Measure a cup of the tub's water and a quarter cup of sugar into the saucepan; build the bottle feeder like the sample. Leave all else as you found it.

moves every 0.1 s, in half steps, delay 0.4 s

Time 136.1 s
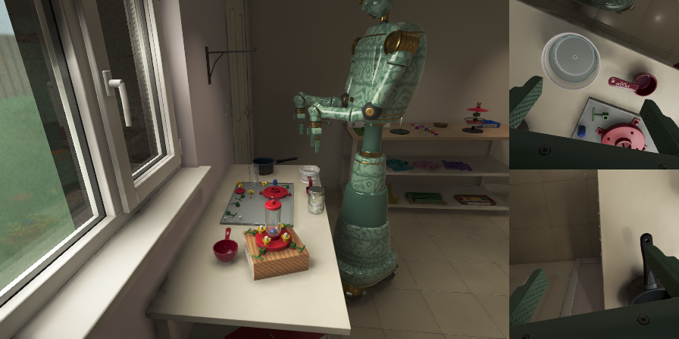C521 R572624726500600501505501400110e642571709 L583629644501600500505500400110e644569606

hold
L491492484499494502500
L474482460496486507500
L458470433492476515500
L444462412489468520500
L436456400488466522500
L434454394488464522500
L434454392488462522500e477494463
L434454394486462523500e473490462
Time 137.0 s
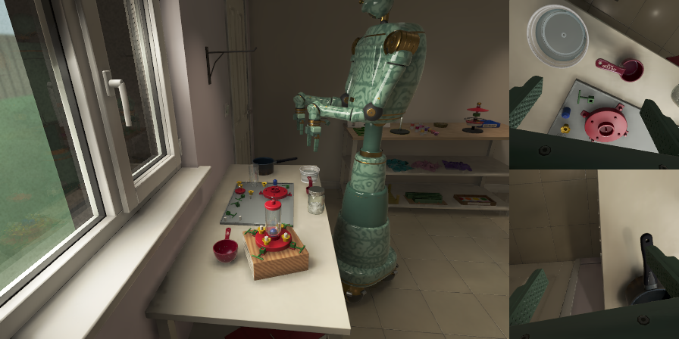C521 R572624726500600501505501400110e642571709 L578626636495600497515498401110e644570603

L434452394486462523500
L436452393488464522500
L436452391488464522500
L436450391486462523500
L437452395486462523500e455474467
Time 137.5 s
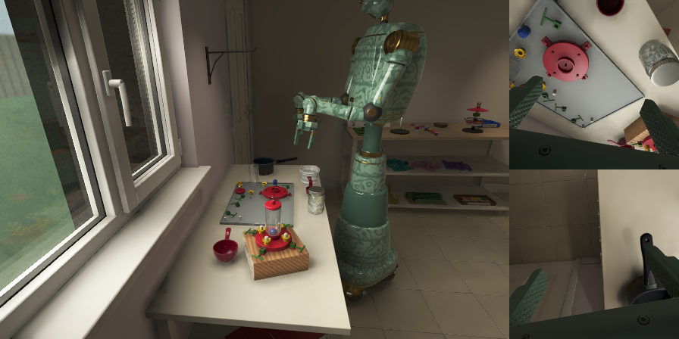C521 R572624726500600501505501400110e642571709 L558613605477595479551493414110e639568594

L440454399488464522500e455470465
L458466427490476515500
L482482468496490507500
L499496496499498502500
R502498501
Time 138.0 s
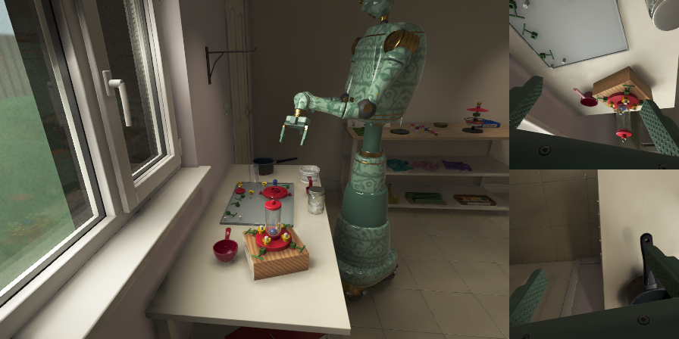C521 R572624726500600501505501400110e642571709 L541600576470586459579498438110e629563586

hold
hold
R488476501502506506500 L503486503500504500500
R474448505503512512500 L507468509499508498500
R463424509506518515500 L510454514501512498500
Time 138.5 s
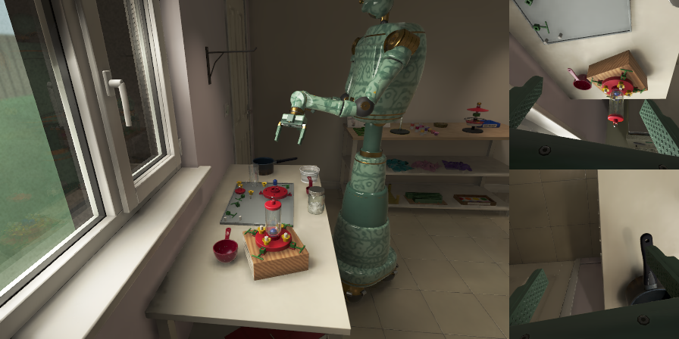C521 R572624726500600501505501400110e642571709 L537597570469583454583500445110e625560583

R455408511507520517500e474494505 L511446516501514498500
R449398512508522521500e467492509 L511440516501516498500
R446394513508524521500e460488507 L511438518501516498500
R446392513506526521500e453482503 L513438517501516498500
R448392513506524521500e449480502 L513438517499516498500
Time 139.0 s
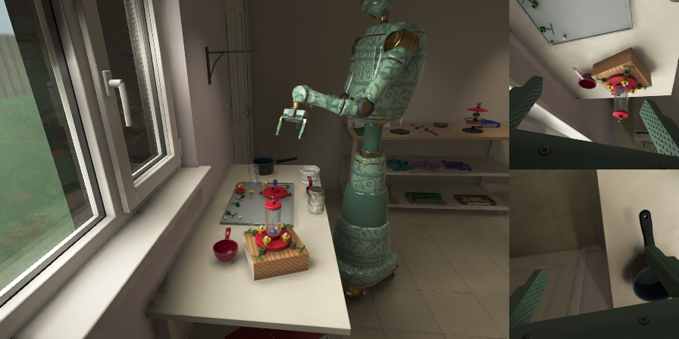C521 R566612727492600505495504400110e640570708 L538590572467584456579500439110e626561584

R448394513509524523500e447476503 L513438517499516496500
R448394515508524521500e444472501 L511438518501516496500
R452398514508524521500e444468499 L511442516501514498500
R457410510507520519500e449470498 L511448516501512498500
R465428510506516515500 L510458512499510498500
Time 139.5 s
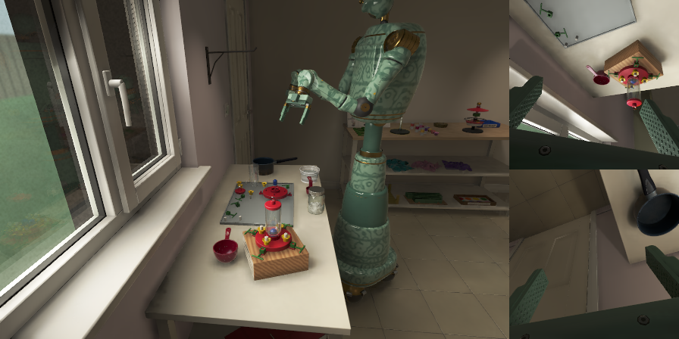C521 R553586730476596514474507404110e629566710 L541575576462584462570499429110e626561588

R476446509503512512500 L507468509499508498500
R488470503 L503484503
L501494502
L502500499500500500500
R500500500
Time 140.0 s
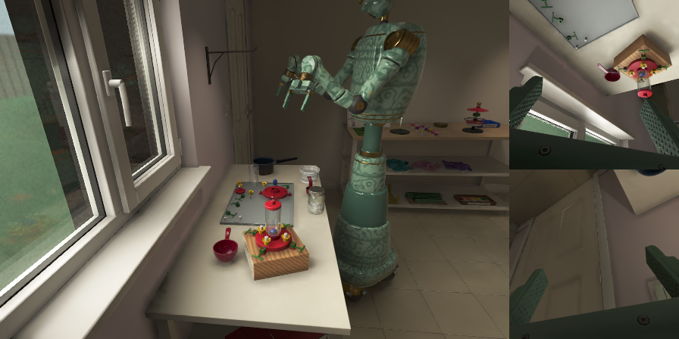C521 R540560734463589527453507412110e615558709 L544559580460586468559498420110e622559595

B500500501
L500498500 B498496509
B494490524
B490484540
B488478554
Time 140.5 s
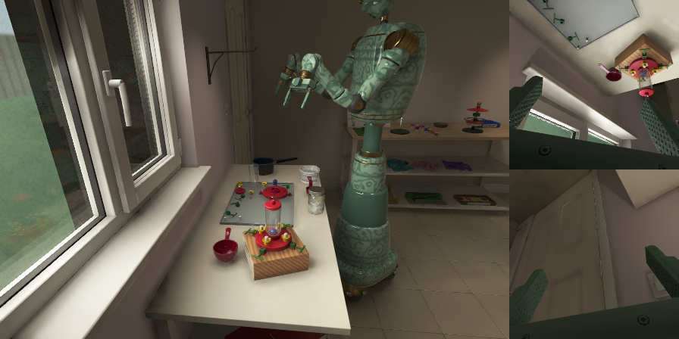C521 R539557734462588528451506413110e613557709 L544558580460586469558498419110e621559597

B486474563
B485472567
B485472567
R500500500 B487475561
B489479551
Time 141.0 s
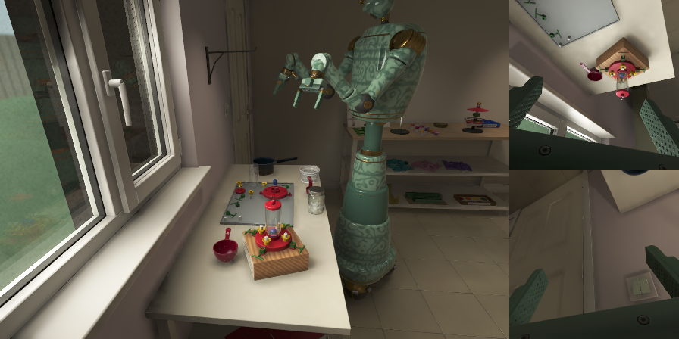C521 R534557725459588523461506408110e611557709 L557558574463586464567498426110e631559599

B491485537
B495492521
hold
B502502500
B504505500
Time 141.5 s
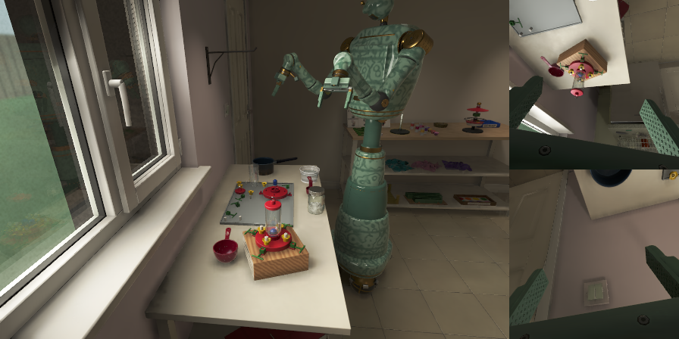C521 R528557707455588512485506401110e606557709 L586558565473586456583498444110e651559606

B506508502
B508510503
B510512504
B513515504
B514517505
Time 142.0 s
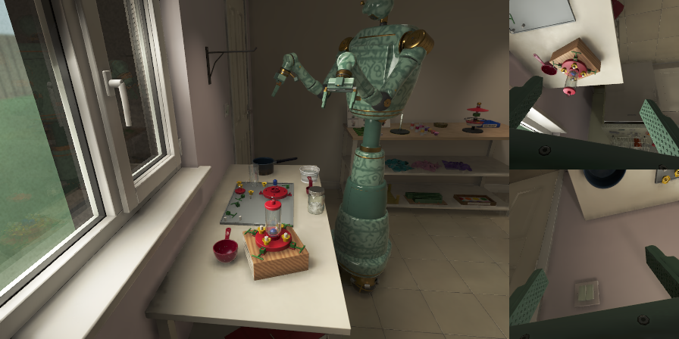C521 R527558703454588511487506401110e605557708 L589558562474586456584498446110e654559606

B516519506
B518522507
B520524507
B521525507
B522527508
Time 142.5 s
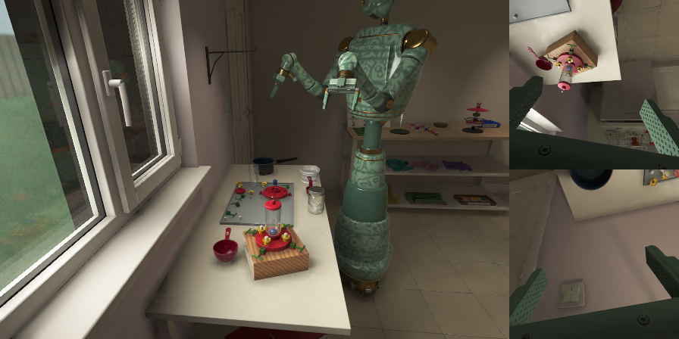C521 R524558690454588511489506401110e602557698 L588558551475586455585498448110e652559597

B524529509
B525531509
B526532509
B528533510
B529534511
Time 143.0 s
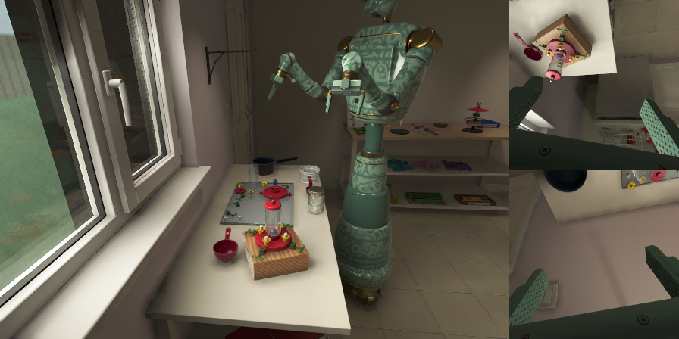C521 R519558669454588509492506401110e598557679 L587558532476586455587498450110e650559580

B529536511
B529537510
B530537510
B531537511
B531537512
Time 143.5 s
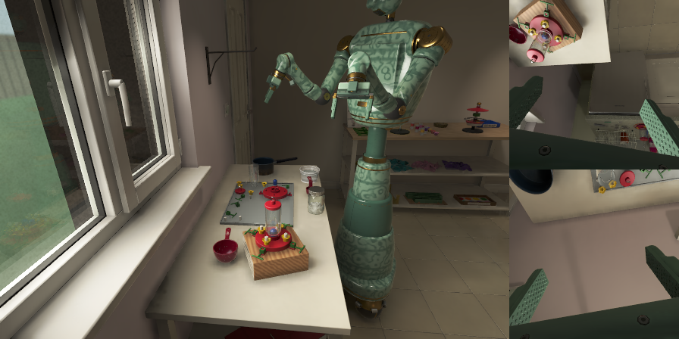C521 R514558641453588508495506400110e592557654 L587558506478586454588498453110e648559557

B531537511
B531538511
B531538511
B530537511
B530536511
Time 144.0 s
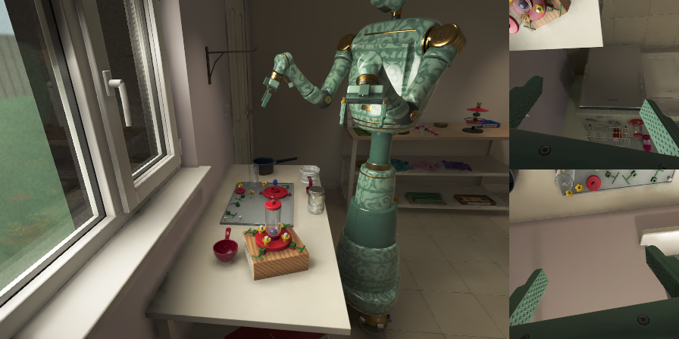C521 R509558609453588506500506400110e587557626 L588558477480586453590498457110e647559531

B529536511
B529535510
B528534510
B527532510
B525531509
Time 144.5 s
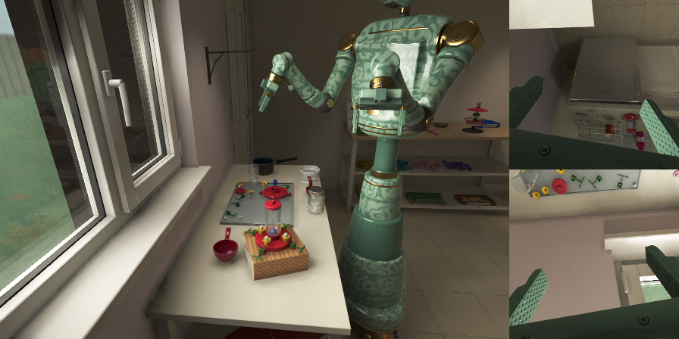C521 R506557577453588504504506400110e583557597 L590558448482586452592498461110e647559505

B524529509
B523528508
B522526508
B520524507
B518522507
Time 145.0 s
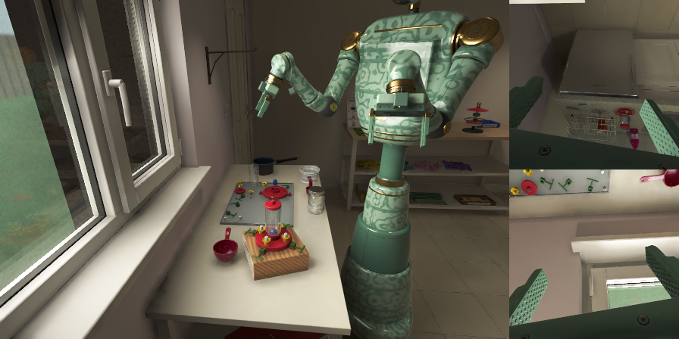C521 R504558548453588502507506400110e580557571 L593558423484586452593498464110e648559481

B516520506
B515518505
B513516504
B511513504
B509510504
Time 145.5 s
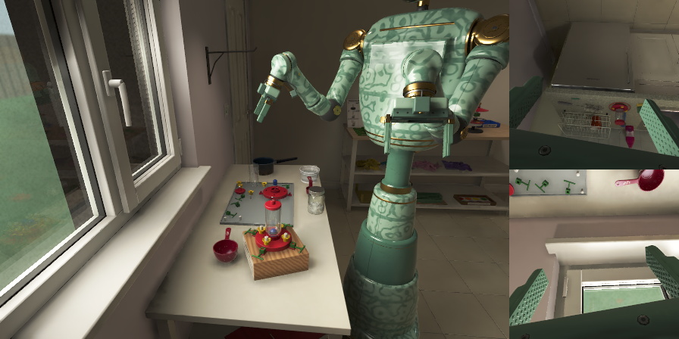C521 R503558528453588501510506401110e579557551 L596558406485586451594498467110e649559463

B507508503
B505506501
hold
hold
hold
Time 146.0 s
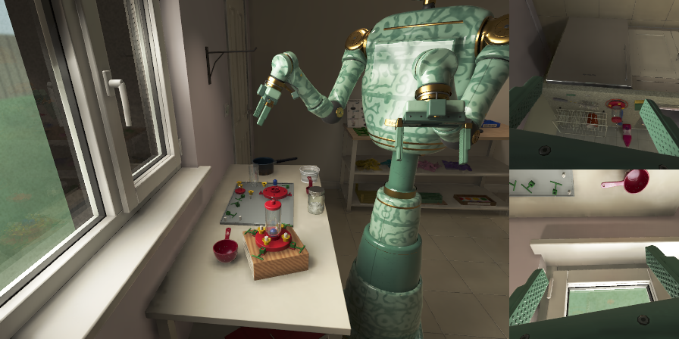C521 R503558515453588500512506401110e578557539 L598558394486586451595498468110e650559453

hold
R500502500 L500502500
R501508498e500510500 L501510498e500510500
R502516499e500518500 L502516499e498518501
R501522502e499524498 L501522502e498524501
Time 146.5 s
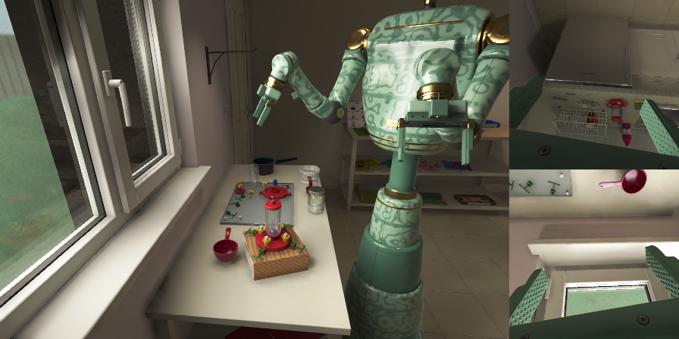C521 R503558514453588500512506401110e578557537 L598558393486586451595498468110e650559451

R501528502e499530498 L499526502e498530501
R500536500e499538498 L501536502e498538501
R500542500e500542500 L502542499e500542500
R500546500e501544502 L502548499e504544499
R500552500e504548505 L500552500e508546498
